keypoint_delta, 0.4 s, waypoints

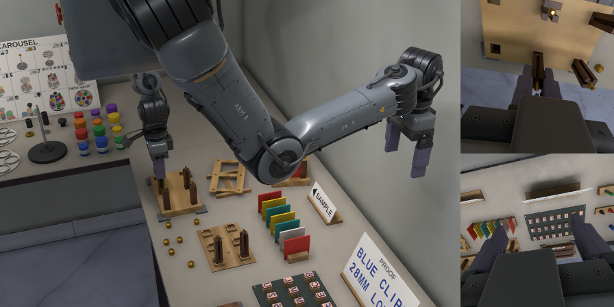R 352 667 1005, 0 100 0, 29 0 -96, 94. L -235 943 1378, 0 100 0, 29 0 -96, 17. Base. Camera 1035, -1 54 84, 100 3 0

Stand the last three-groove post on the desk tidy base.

R500500500 L500509500498500509503500492 B500500500
